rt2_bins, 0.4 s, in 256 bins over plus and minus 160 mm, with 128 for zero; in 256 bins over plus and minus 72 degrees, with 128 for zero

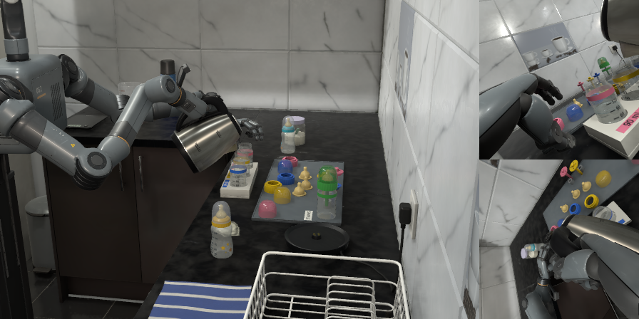R 549 245 289, 7 100 -7, 68 -9 -73, 0, tips 38 73 97, 23 39 103, 6 35 70, -13 34 64. L 692 427 86, 50 -50 -71, -67 29 -68, 68, tips 16 -4 123, 27 -88 125, 6 -89 125, -13 -40 67. Base. Camera 837 -1664 727, -8 94 -32, 100 8 -1

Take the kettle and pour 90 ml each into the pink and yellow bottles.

0 129 128 129 128 128 128 255 128 128 128 128 128 128 128 128 128 128 128 128 128 128 128 128 128 128 74 128 128 128 128 128 128 128 128 128 128 128 128 128 128 128
